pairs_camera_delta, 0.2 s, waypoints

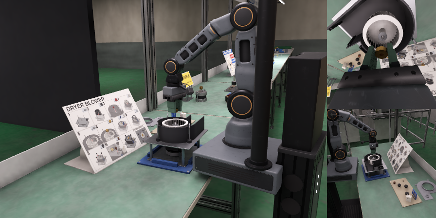R 50 -1 1253, 3 96 27, -68 22 -70, 29. Base. Camera 550, -3 -96 -26

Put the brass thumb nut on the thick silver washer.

position x=+1 y=+21 z=+1 rotation rx=-0.4 ry=-2.1 rz=-0.5 grip=-29 | base forward=+0 left=+0 turn_left=+0.0
